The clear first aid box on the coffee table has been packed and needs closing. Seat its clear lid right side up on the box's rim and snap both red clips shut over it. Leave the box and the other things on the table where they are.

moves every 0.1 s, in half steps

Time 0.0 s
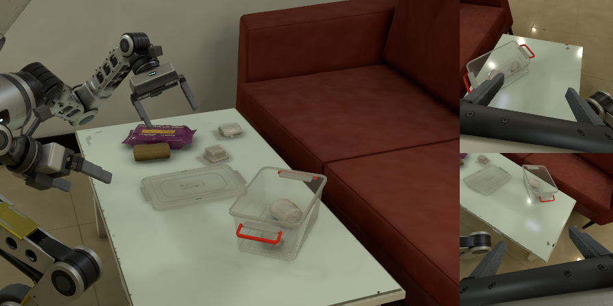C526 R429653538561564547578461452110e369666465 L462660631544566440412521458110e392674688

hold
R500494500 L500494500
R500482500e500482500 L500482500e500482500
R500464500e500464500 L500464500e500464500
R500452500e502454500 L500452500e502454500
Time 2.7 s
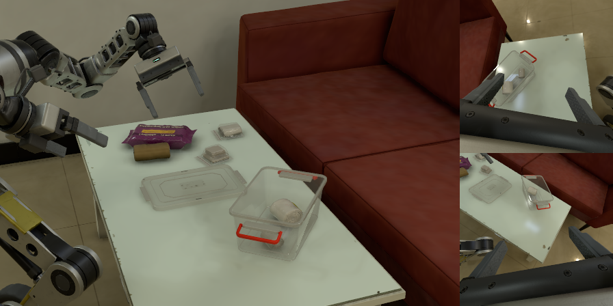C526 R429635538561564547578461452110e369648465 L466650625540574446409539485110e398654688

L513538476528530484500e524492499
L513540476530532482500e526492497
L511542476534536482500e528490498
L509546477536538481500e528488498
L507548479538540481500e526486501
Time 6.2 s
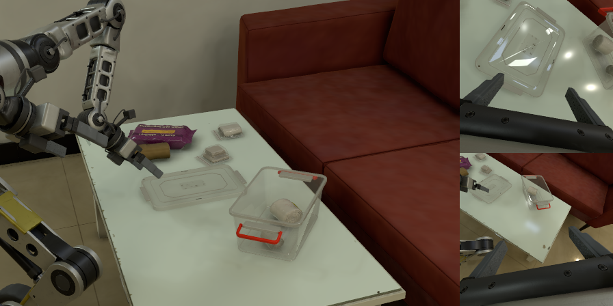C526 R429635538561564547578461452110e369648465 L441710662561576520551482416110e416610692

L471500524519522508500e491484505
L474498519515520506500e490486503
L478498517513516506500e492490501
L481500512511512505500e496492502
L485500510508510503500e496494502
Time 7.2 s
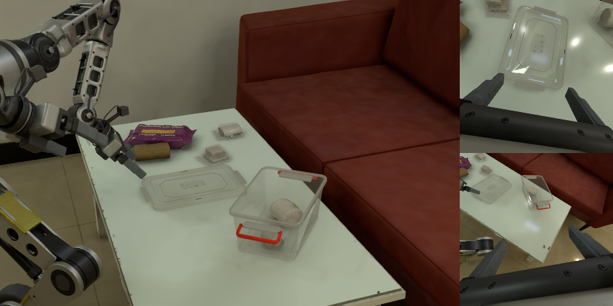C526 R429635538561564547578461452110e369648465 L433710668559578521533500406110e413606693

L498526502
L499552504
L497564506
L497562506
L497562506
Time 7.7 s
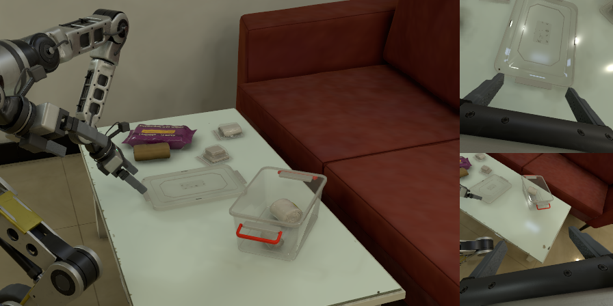C526 R429635538561564547578461452110e369648465 L433724669560578521533500406110e417618691

L497558506
L501544504
L506530503
L510516503
L511508505500498502490
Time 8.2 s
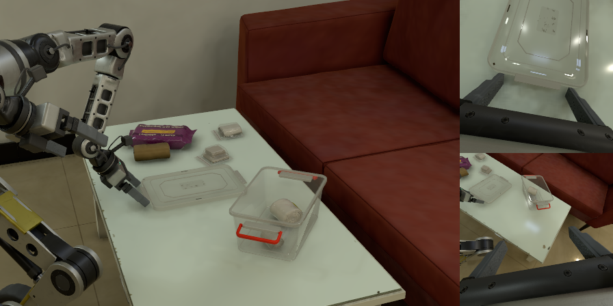C526 R429635538561564547578461452110e369648465 L434733670559578521533500406110e420628689

L508502503
L506500501500500500500
hold
hold
L500500500500500500460
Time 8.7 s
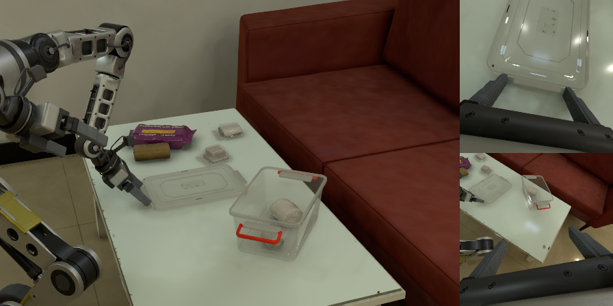C526 R429635538561564547578461452110e369648465 L435733671559578521533500406100e420627689

L500500500500500500460
L500500500500500500490
L500500500500500500490
L500500500500500500490
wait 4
L518466496
L535432492
L551416488500496498500
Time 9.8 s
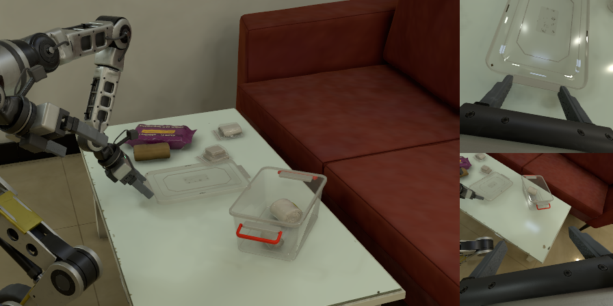C526 R429635538561564547578461452110e369648465 L437728670559578521534500406081e418620691

L560418480500492498500
L568418477502490498500
L569420475502490498500
L571430469502488498500
L570440463502486498500
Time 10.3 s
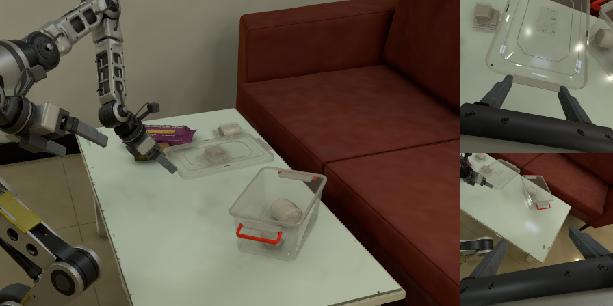C526 R429635538561564547578461452110e369648465 L456705664557578527542501409081e413606693

L569452453502482498500
L568464445503480496500
L568480435503478496500
L567492427502476498500
L567498421502476498500e577590440
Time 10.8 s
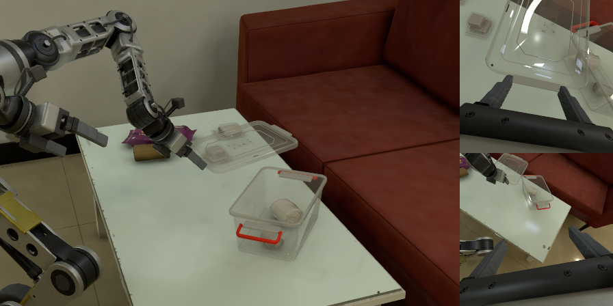C526 R429635538561564547578461452110e369648465 L474697648551577539559502420081e424623687

L566500419504476498500e579582423
L564500415504476498500e575574410
L560500414504474498500e568562403
L559500412502474498500
L557500412502476498500
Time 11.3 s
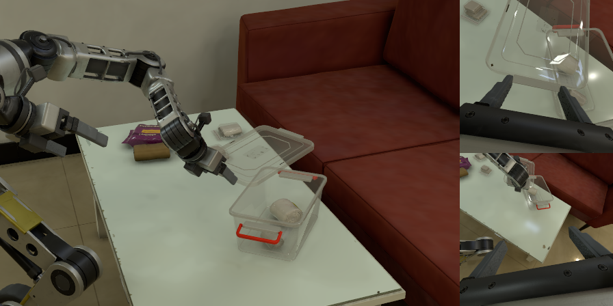C526 R429635538561564547578461452110e369648465 L490697628542575551576503435081e444641663

L555502410504476498500
L555502410504476498500
L554502415502478498500
L550504421502480498500
L545510428502484498500
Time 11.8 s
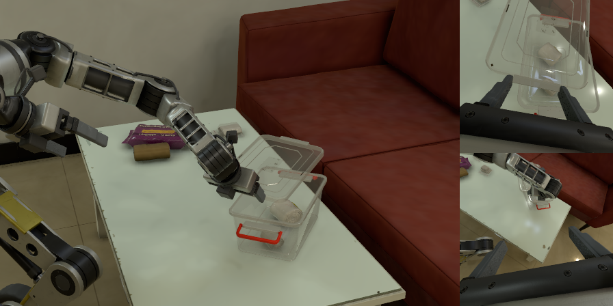C526 R429635538561564547578461452110e369648465 L506698602528574562589504455081e453647629

L539514439502486498500
L532514452502490498500
L527512460502492500500
L524510467502494500500
L516506480
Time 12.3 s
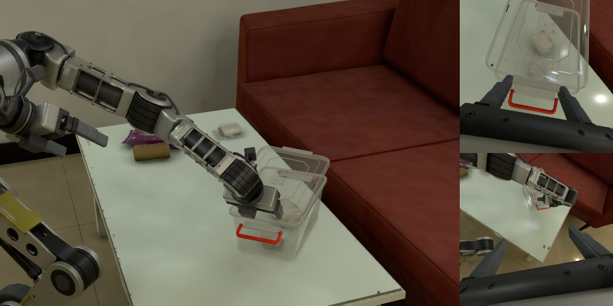C526 R429635538561564547578461452110e369648465 L513701590521573565593505464081e451643601

hold
L502502502500500498500
hold
hold
hold
L500498500502500500500
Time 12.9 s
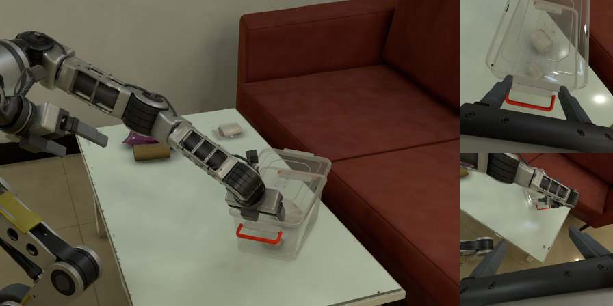C526 R429635538561564547578461452110e369648465 L514701588521573565594504465081e450643598

L498500498
L493502491503504496500
L491506489503506496500
L495508495
L498510500
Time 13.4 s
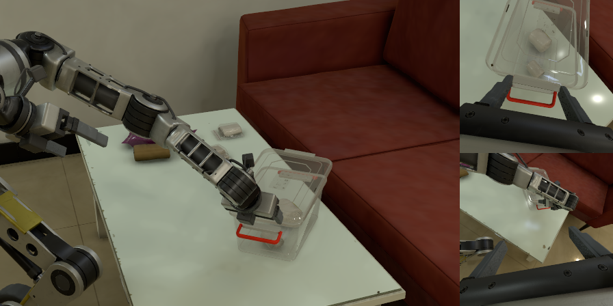C526 R429635538561564547578461452110e369648465 L513702587524571566593503463081e450644599

L500512500
L498512502
L497508504
L497506506500500498500
L499508504497500494500
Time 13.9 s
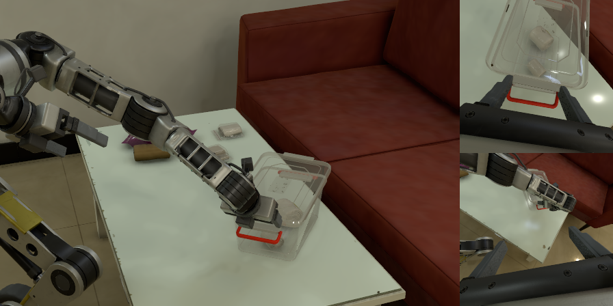C526 R429635538561564547578461452110e369648465 L513705587524571566593503463081e449646600

L500510502495500495500
L502506500496500497500
L504502499494500501500
hold
L502498500496502501500
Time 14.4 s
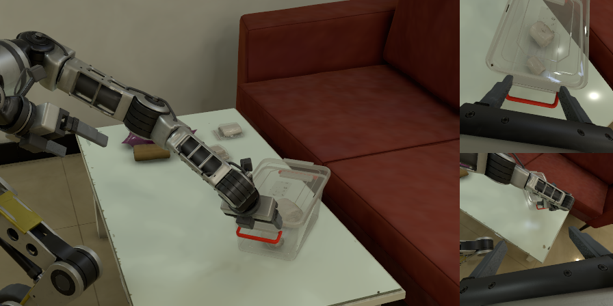C526 R429635538561564547578461452110e369648465 L513707588525574562593499463081e450647603

L500498500496502501500
hold
hold
L500500498498500500519
hold
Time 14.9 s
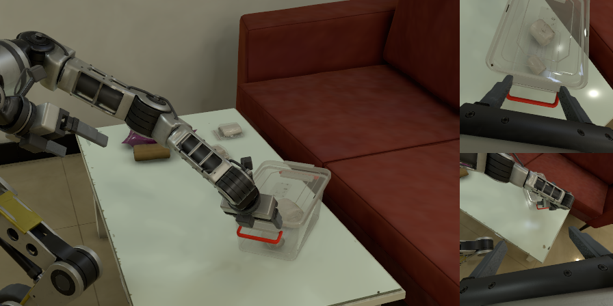C526 R429635538561564547578461452110e369648465 L513706588525576560593499462081e451647605

L500500500500500500500
hold
L500498500
L500478498
L500456500500502500494
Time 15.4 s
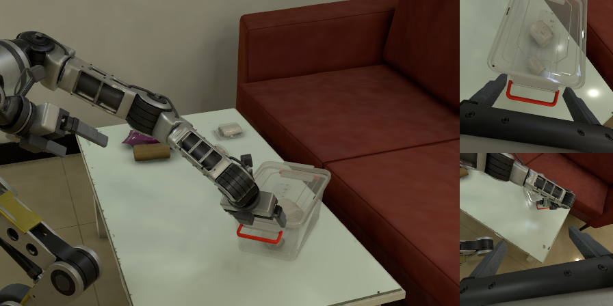C526 R429635538561564547578461452110e369648465 L513705587525576560593499462100e451646606

L504462532500512500500
L507484570498526502494
L510498594498534502500e510498640
L510496595498536502497
L510498594499536504500
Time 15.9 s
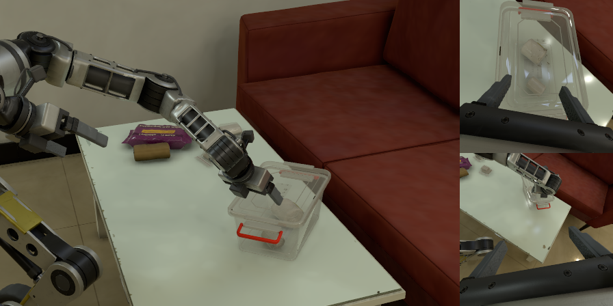C526 R429635538561564547578461452110e369648465 L515699607539577550580499439086e454645635

L510500594499536504497
L510500594498536502500
L510500595498536502497
L510500595498536502500
L510500594498536502500
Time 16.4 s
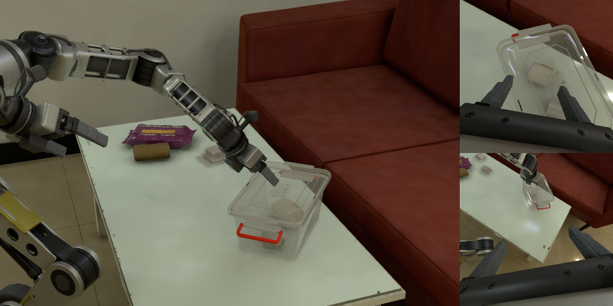C526 R429635538561564547578461452110e369648465 L517699633552579534555500416080e444638664

L510500594498536502500
L510502594500536502496
L507502590500536502500
L507502588499534504500
L507502588499534504500
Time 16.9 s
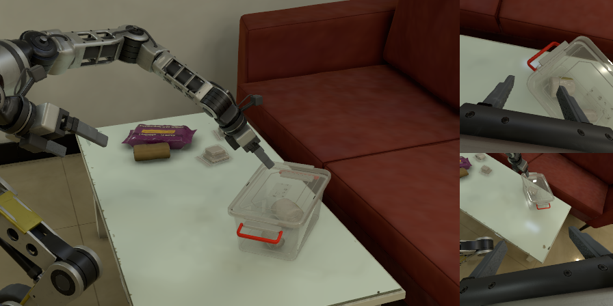C526 R429635538561564547578461452110e369648465 L520700657557581515525500403076e432628682

L505506586500534502500
L504506582500532502500
L506504578500530502500
L505500556500522502500
L503500524
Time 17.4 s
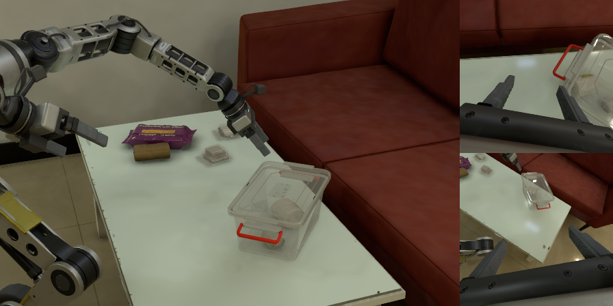C526 R429635538561564547578461452110e369648465 L521701676558582500500500400076e426622687

hold
hold
L508520499500500498500
L516542498
L518558498
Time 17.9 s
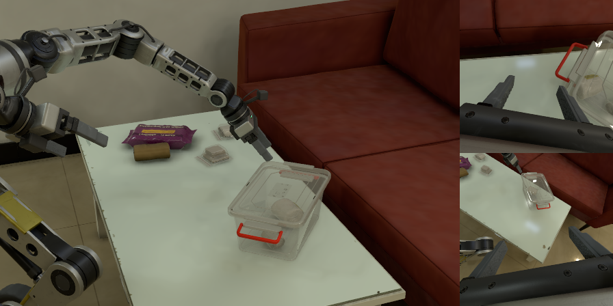C526 R429635538561564547578461452110e369648465 L523707676558581500500500400076e428625685

L520560499
L527558503
L533552504
L528536500
L518524500502500500500
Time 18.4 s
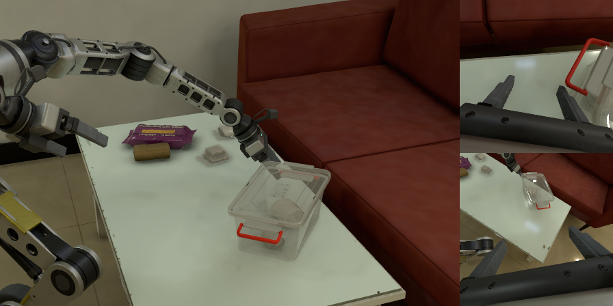C526 R429635538561564547578461452110e369648465 L530719676558581500500500400076e435637676

L510498503
L504476503
L500464502
L500466498
L497470492
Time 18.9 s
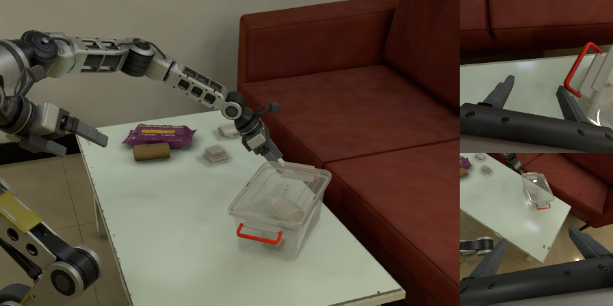C526 R429635538561564547578461452110e369648465 L530714676558581500500500400076e435635677

L497470490
L497470490
L497468494
L498458496
L501448494
